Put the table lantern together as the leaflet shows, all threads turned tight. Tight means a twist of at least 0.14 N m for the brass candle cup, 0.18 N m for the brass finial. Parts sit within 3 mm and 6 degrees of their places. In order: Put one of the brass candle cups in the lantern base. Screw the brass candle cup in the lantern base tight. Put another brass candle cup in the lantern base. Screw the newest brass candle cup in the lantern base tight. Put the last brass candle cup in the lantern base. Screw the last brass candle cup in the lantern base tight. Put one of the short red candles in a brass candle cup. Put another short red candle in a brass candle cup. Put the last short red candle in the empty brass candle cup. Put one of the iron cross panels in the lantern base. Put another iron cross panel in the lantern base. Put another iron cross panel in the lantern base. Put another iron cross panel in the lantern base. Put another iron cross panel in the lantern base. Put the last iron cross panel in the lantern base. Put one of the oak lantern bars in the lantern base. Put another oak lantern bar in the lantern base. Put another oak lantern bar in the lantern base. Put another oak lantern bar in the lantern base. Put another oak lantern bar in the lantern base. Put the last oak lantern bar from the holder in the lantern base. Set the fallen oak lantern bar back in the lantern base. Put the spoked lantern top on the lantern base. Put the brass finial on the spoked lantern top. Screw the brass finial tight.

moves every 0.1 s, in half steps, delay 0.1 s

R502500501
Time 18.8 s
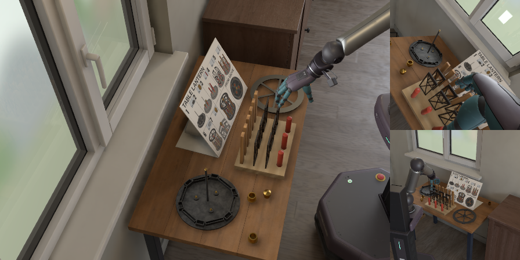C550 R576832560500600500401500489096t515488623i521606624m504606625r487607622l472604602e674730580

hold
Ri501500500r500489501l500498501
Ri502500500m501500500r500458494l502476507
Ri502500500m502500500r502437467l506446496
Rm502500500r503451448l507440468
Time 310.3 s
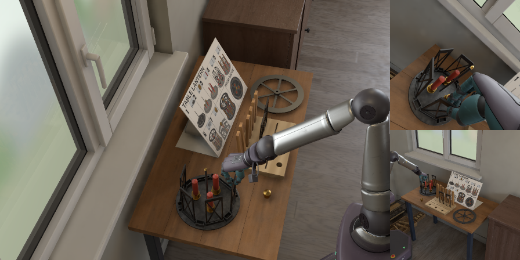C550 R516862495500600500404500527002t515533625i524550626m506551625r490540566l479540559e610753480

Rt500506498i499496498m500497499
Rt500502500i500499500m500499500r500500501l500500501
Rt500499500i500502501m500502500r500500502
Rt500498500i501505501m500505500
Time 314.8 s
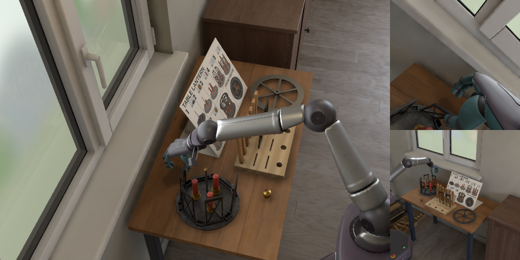C550 R469856508500600500404500527044t515518624i524577626m506576626r490540566l478539559e581778495

R500534500t500505500i500494500m500494500
R501526498t500504500i500494500m500494500
R503514499t500504500i500494500m500494500
Rt500504500i500494500m500494500
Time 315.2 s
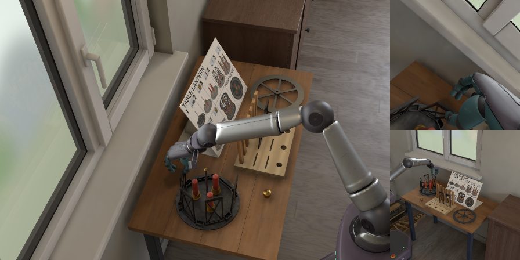C550 R468861509500600500404500527030t515524624i524569626m506569626r490540566l478539559e579780496

Rt500504500i500494500m500494500
Rt500504500i500494500m500494500
Rt500505500i500494500m500494500
Rt500505500i500494500m500494500
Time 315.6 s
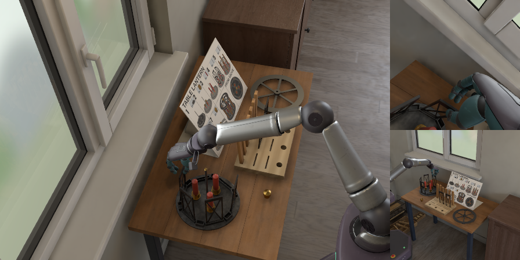C550 R469862509500600500404500527017t515529624i524561626m506561626r490540566l478539559e579780496

Rt500505500i500494500m500494500
Rt500505500i500493499m500493499
Rt500505500
Rm500498500
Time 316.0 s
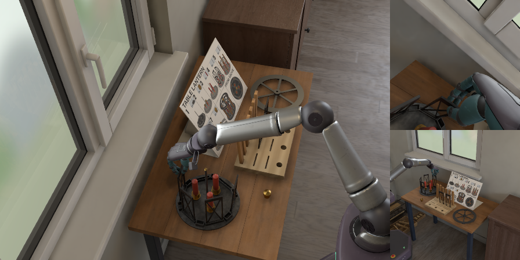C550 R469862509500600500404500527004t515534625i524554626m506553626r490540566l478539559e579780496

Rt500505498i499498499m500498498
Rt501508497i499497499m499496498r500500497l501500498
hold
Rt501508498i499496499m499495498r500500497l501500497
Ri499495499r500500497
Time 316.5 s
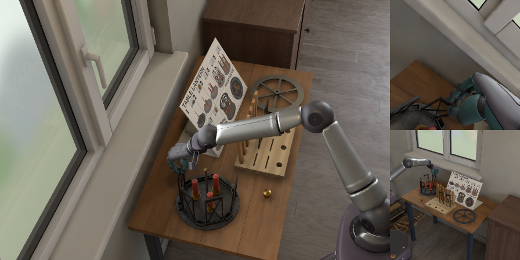C550 R469862509500600500404500527001t515536624i524552625m506552626r490540564l479540558e579780496

Rr500500497l500500498
Rr500500497l500500498
hold
Ri499497498r500501498l500501498
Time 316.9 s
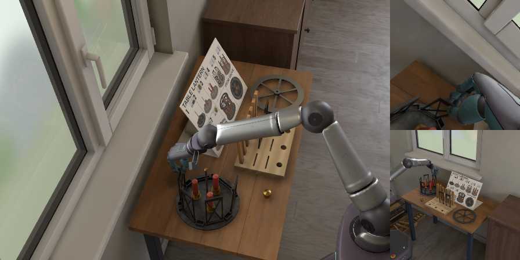C550 R469862509500600500404500527001t515535625i524551626m506551626r490540560l479540555e579780496

Rt500507498i499498499m500497499
Rt500502500i500499500m500499500r500500501l501500500
Rt500499500i500501500m500501500l500499501
Rt500497500i500503500m500503500
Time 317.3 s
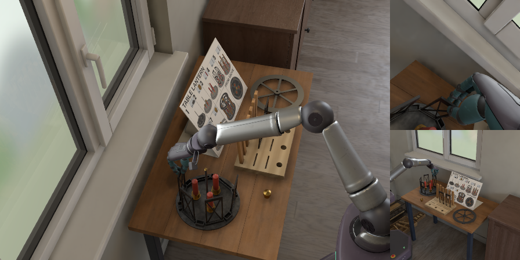C550 R469862509500600500404500527002t515535625i524552626m506552626r490540559l479540553e579780496

Rt500495500i500505500m500505500
Rt500495500i500509500m500508500r500500502l500500502
Rt500500499i500507500l500500503
Ri500504500r500500502l500500503
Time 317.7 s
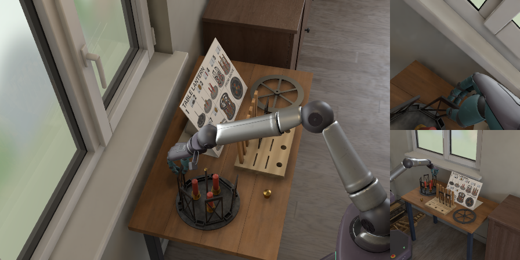C550 R469862509500600500404500527012t515530625i524557626m506557626r491540561l478539555e579780496

Rt500503500r500500502
Rm500500499r500500502l501500502
Rt500501500r500500502
Rr500500502
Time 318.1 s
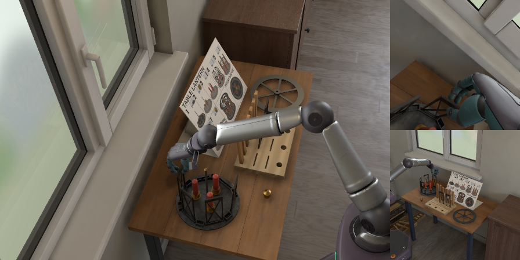C550 R469862509500600500404500527014t515532625i524561626m506561626r491540563l478539558e579780496

R500494500l500500501
R500492500r499500501
R501490498
R503488499
